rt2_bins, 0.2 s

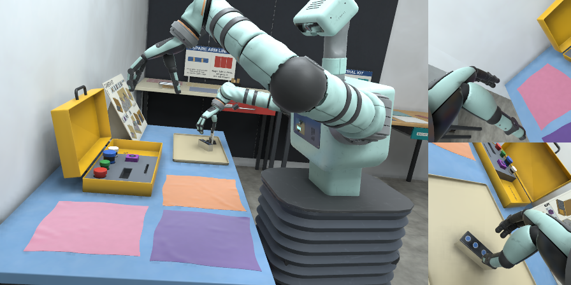R 289 -591 87, 0 0 -100, 91 40 0, 43, tips 13 12 104, 18 68 105, 3 67 105. L 548 153 372, 0 0 -100, -100 0 0, 81, tips 13 10 103, 18 -89 104, 3 -90 105. Base. Camera 566 955 488, -19 -94 -28, -98 17 11

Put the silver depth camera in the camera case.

0 128 127 116 128 128 128 120 128 128 128 128 128 128 128 128 128 128 128 128 128 128 128 0 128 128 128 128 128 128 128 128 128 128 128 128
